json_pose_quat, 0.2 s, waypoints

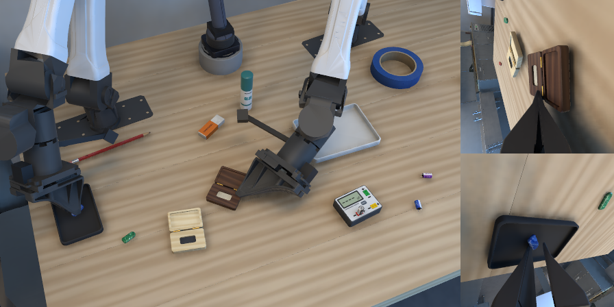R 257 -413 21, 48 -20 -85, 79 52 32, 16. L 354 -124 16, 30 -82 -48, -10 48 -87, 0. Camera 804 -366 794, -55 27 -79, 44 90 0
{"right": {"position": [0.257, -0.413, 0.021], "rotation": [0.268, 0.490, 0.828, 0.036], "gripper": 0.016}, "left": {"position": [0.354, -0.124, 0.016], "rotation": [0.109, -0.119, 0.853, -0.497], "gripper": 0.000}}

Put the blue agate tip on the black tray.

{"right": {"position": [0.256, -0.402, 0.034], "rotation": [0.240, 0.502, 0.831, 0.024]}, "left": {"rotation": [0.109, -0.119, 0.853, -0.496]}}
